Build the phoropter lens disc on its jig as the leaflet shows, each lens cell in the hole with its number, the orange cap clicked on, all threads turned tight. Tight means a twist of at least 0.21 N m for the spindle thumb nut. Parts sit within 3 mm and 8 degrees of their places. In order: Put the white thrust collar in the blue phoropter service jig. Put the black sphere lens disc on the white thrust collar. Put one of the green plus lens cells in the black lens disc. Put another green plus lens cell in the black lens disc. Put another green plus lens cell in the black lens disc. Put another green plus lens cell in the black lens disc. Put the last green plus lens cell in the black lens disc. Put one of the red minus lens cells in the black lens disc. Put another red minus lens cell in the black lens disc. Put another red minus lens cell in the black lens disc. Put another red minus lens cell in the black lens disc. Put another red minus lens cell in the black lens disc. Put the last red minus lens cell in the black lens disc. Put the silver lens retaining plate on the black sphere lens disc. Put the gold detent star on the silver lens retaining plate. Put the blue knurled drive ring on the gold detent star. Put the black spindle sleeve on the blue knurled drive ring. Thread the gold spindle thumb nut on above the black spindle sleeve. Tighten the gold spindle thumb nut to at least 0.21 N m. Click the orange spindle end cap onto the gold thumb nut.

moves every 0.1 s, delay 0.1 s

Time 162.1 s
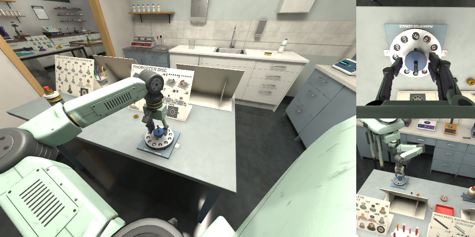C540 R477602350500600500406500533062e415554286 E466540

R500496500
R500489500
R500478500500500500472
R500466500
R498462503500498500500
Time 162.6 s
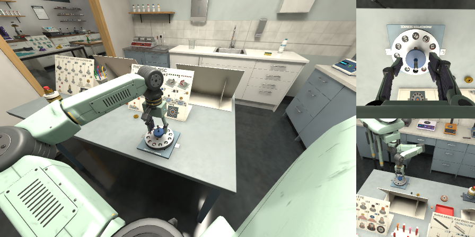C540 R477595350500600500406500533062e416550286 E466540

R494466508500495500500
R488478516500490500500
R480487527500485500500e509489506
R476497534500481500500
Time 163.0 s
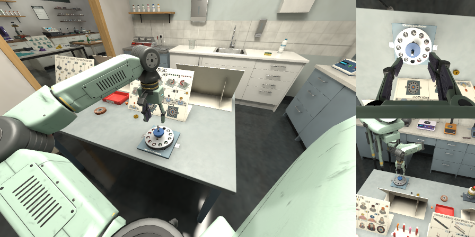C540 R473582355500600500403500523055e419545287 E466540

R475504536500479500500
R476513534500477500500
R478520532501476501500
R480524529501476501500
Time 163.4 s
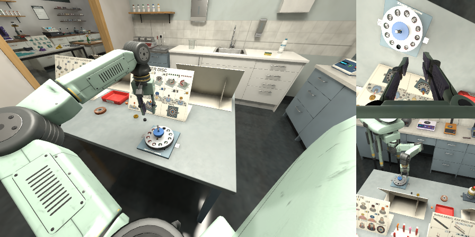C540 R462585370501600499400501490034e423546293 E466540

R481526529501476501500
R481529529501476501500
R482530529501477500500
R483530526501479500500
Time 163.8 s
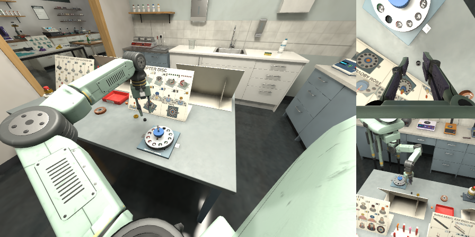C540 R454596383500600499410500457034e426551300 E466540

R485533524501482500500
R489529517501487501500
R495522509501492501500
R498513503
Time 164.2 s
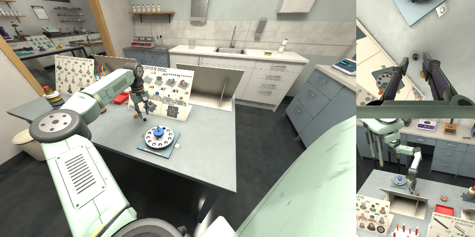C540 R449609391500600500423500437034e427557304 E466540

R500506501500499500500
hold
R500500500
hold
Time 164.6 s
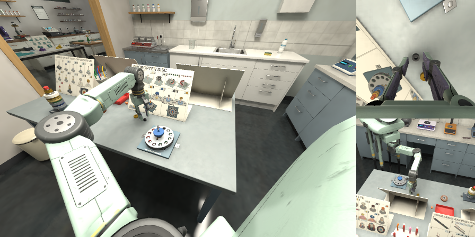C540 R448611392500600500424500435034e427557304 E466540

hold
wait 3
R500506500
R500512500
R500514500
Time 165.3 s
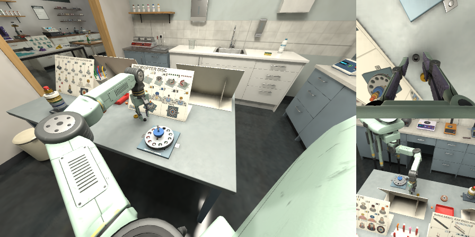C540 R448613392500600500424500435034e427559304 E466540

R500512500
R499507500
hold
R500500500
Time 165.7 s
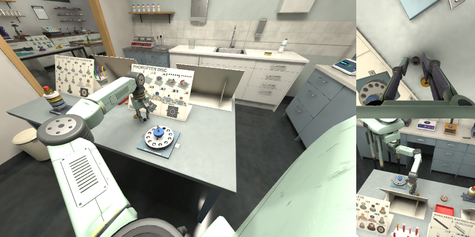C540 R448617392500600500424500435034e426560304 E466540

R500500500501500500466
hold
R500500500500500500500
hold
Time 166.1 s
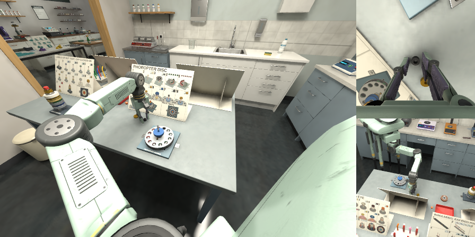C540 R448617392500600500424500435023e426560304 E466540

hold
hold
hold
hold
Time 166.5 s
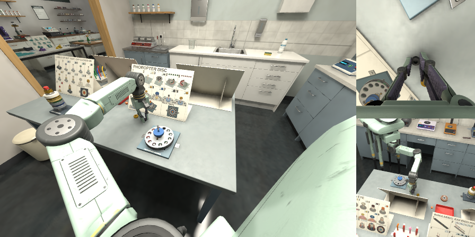C540 R448617392500600500424500435018e426560304 E466540

R500493499
R502485497
R507475490
R512468481
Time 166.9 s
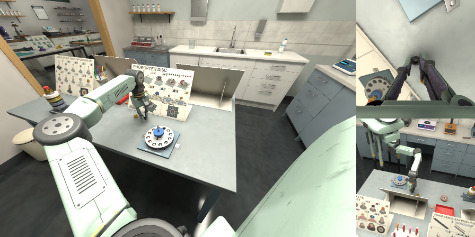C540 R449611390500600500424500435018e426557303 E466540

R517465472
R521467467
R523471465
R524472463e495478479
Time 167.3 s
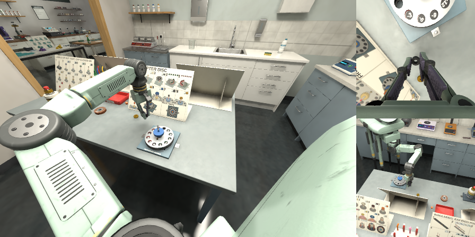C540 R458597377500600501424500435018e422548294 E466540

R525473462
R526475463
R526480465
R524486468e496495490
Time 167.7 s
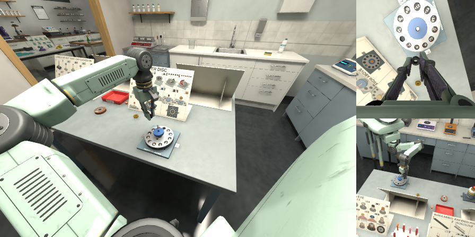C540 R469586361500600501424500435018e421540285 E466540

R517492477e496504497
R511496486e497507501
R505499493e498506502
R502499498
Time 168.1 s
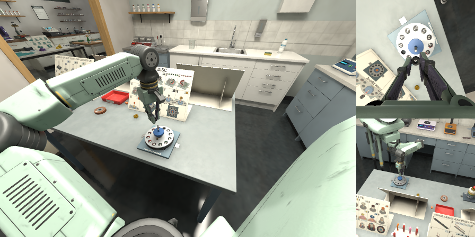C540 R474584354500600500424500435018e419542284 E466540

hold
hold
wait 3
R504502496
R507505492
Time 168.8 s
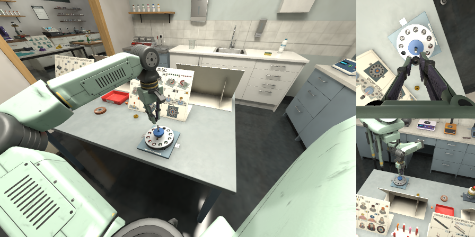C540 R474584354500600500424500435018e419542284 E466540

R506510492
R503513496
R501513499
R500513500
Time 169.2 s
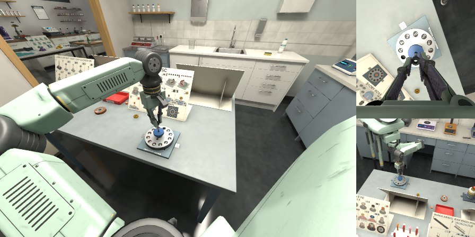C540 R477588351500600500424500435018e418543284 E466540

R500518500
R500523500
R500520500
R500513500
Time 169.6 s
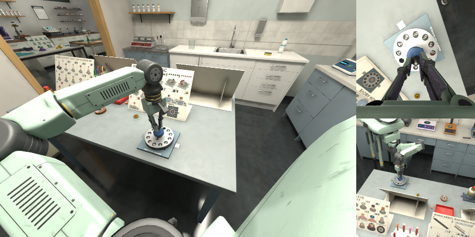C540 R477596351500600500424500435018e416547284 E466540

R500506500
hold
hold
R500501500500500500511
hold
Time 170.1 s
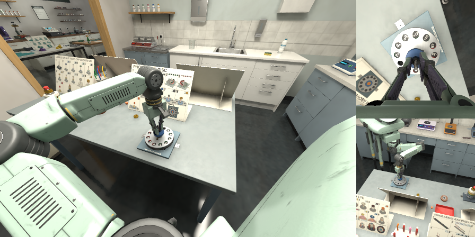C540 R477599351500600500424500435018e416548284 E466540

hold
hold
hold
hold
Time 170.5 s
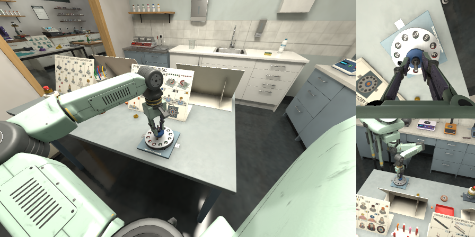C540 R477599351500600500424500435029e416548284 E466540

R500496500
R500489500
R500479500500500500515
R500470500
R496470504
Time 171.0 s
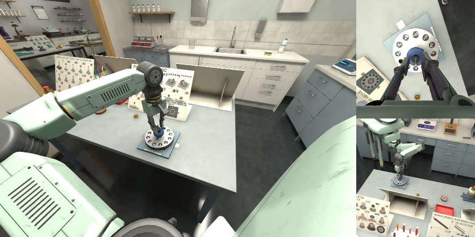C540 R477592351500600500424500435031e417545284 E466540

R489477511
R479487522
R470495531
R465501537
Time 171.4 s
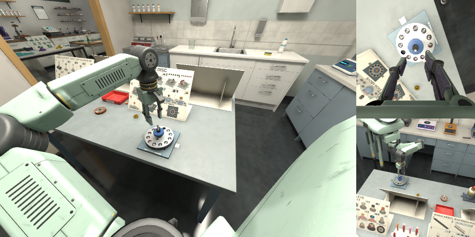C540 R470584358500600500424500435044e419544286 E466540

R464505538
R463508539
R464511539
R466517538
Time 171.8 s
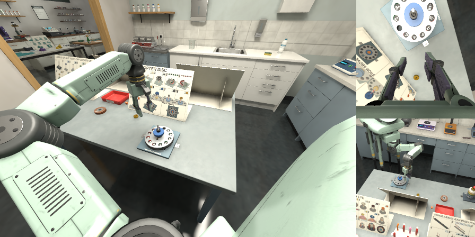C540 R455586374501600499424500435044e422548294 E466540

R470524536
R472528535
R471531534
R473532530
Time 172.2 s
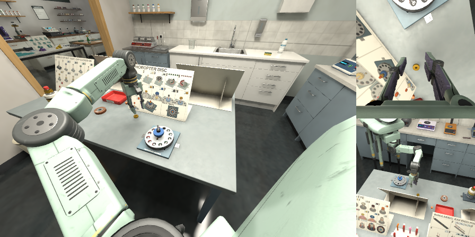C540 R441596389501600499424500435044e428555304 E466540

R477533526
R484529519
R492521510
R496513504
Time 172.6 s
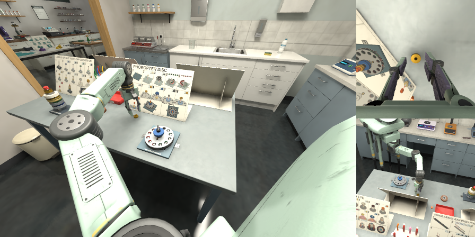C540 R433608399501600499424500435044e432561310 E466540

R499506502
R500502501
hold
hold
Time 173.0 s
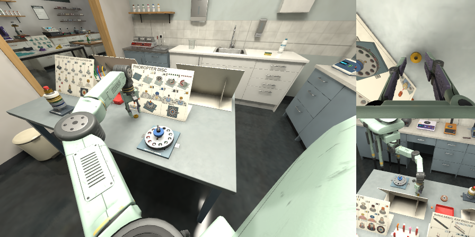C540 R432611399500600500424500435044e431562310 E466540

hold
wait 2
R500506499
R500512499
R500514499
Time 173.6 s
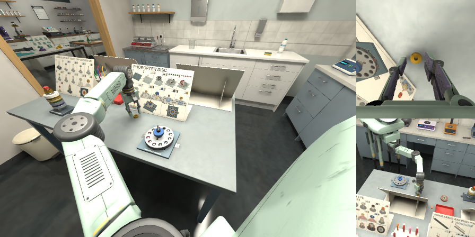C540 R432613399500600500424500435044e431563309 E466540

R500511500
R499506500
hold
R500501500
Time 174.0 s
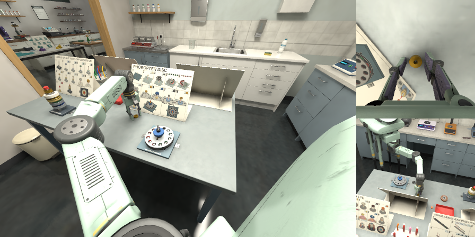C540 R432616399500600500424500435044e430565309 E466540

R500500500500500500460
R500500500500500500460
R500500500500500500460
R500500500500500500463
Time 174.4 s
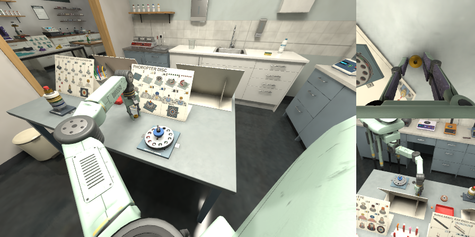C540 R432617399500600500424500435029e430565309 E466540

hold
hold
hold
hold
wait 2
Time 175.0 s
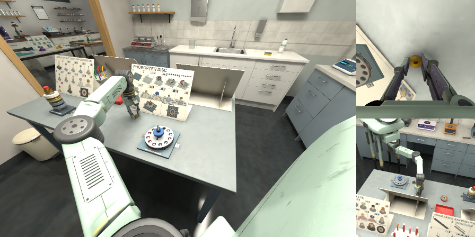C540 R432617399500600500424500435028e430565309 E466540

R501493500500497500500
R502485499500493500500
R507479495500484500500
R512476491500474500500
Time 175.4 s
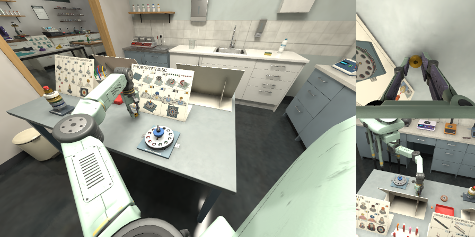C540 R434611398500600500432500426028e430562308 E466540

R516476488500466500500
R517479487499463500500
R518482486499461499500
R517484487500460499500
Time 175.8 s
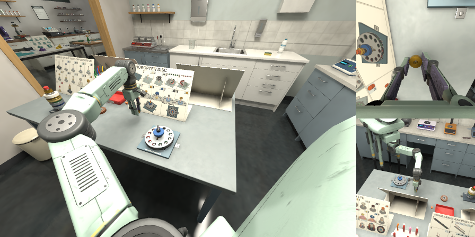C540 R441602393500600500480500402028e428556304 E466540

R516485488500461499500
R516485488500460500500
R516487488499460500500e500484491
R515487488499459500500e501482491
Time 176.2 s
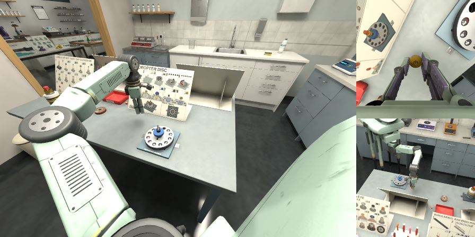C540 R448596387499600500538500408028e427549301 E466540

R514488488500459499500
R515488488500459499500
R515488488500459500500
R515489488500459500500e500491494
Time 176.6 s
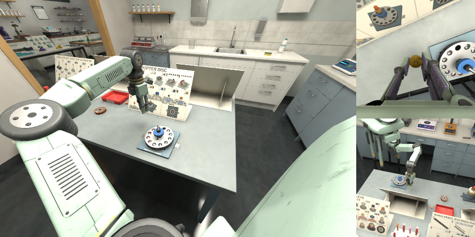C540 R454591382500600500585501447028e427543297 E466540

R514489488500460499500e498497495
R514489488500459499500e499495495
R514489487499459500500e499498497
R515489487499459500500e500495496
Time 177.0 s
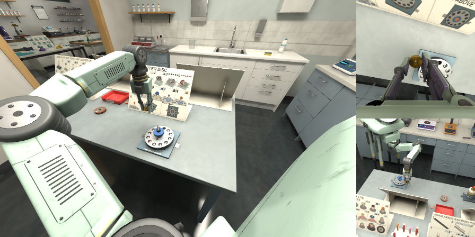C540 R461586377500600500600500504028e426541295 E466540

R515491486500459500500e498498496
R515491485500460500500e498497495
R515493484500460499500e498496495
R515493484499459499500e497498495
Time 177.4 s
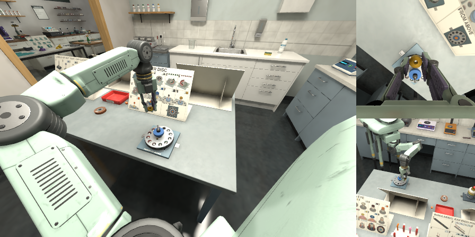C540 R467582370500600501580500561028e426539292 E466540

R515495482499460500500e496500495
R516498480499460500500e495502495
R517501479500461500500e496497491
R517503478500462499500e495501493
